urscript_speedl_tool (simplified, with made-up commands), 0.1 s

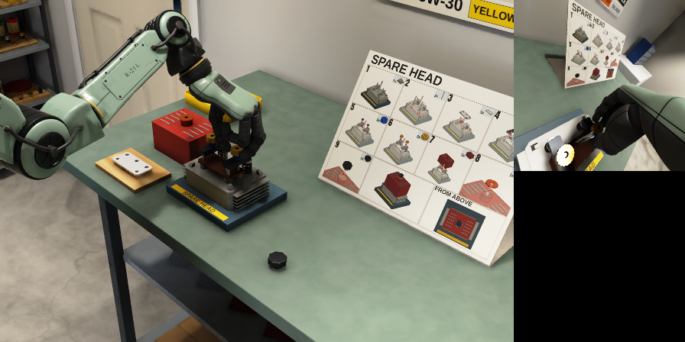R -43 645 1127, 0 100 1, 95 0 -30, 21, tips 20 36 148, 31 76 150, 8 77 150, -13 48 80. Base. Camera 785, 0 53 85, 100 0 0

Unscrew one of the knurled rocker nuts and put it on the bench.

speedl(in_tool([0.000, 0.000, 0.000, 0.01, 0.02, -0.97]), a=5)
rq_move(214)
set_thumb([0.005, 0.039, -0.010])
set_index([0.000, 0.000, 0.000])
set_middle([0.000, -0.010, -0.003])
set_ring([0.000, 0.001, -0.009])
set_base([0.000, 0.000, 0.00])
